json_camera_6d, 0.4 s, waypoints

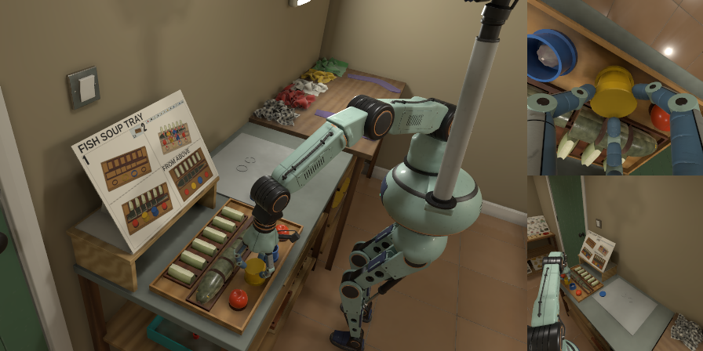R -23 249 1096, -16 81 57, -42 47 -78, 50, tips 0 -35 146, 29 15 146, -28 14 146. Base. Camera 885, 11 -82 -56
{"arm": {"position": [-0.023, 0.249, 1.096], "rotation": [0.895, 0.359, -0.263, -0.417, 0.471, -0.778], "gripper": 0.050, "thumb": [0.000, -0.035, 0.146], "index": [0.029, 0.015, 0.146], "middle": [-0.028, 0.014, 0.146]}, "base": [0.000, 0.000, 0.000]}

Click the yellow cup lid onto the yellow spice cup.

{"arm": {"position": [-0.024, 0.250, 1.098], "rotation": [0.900, 0.353, -0.257, -0.408, 0.470, -0.783], "gripper": 0.035, "thumb": [0.001, -0.021, 0.142], "index": [0.017, 0.005, 0.141], "middle": [-0.021, 0.008, 0.143]}, "base": [0.000, 0.000, 0.000]}
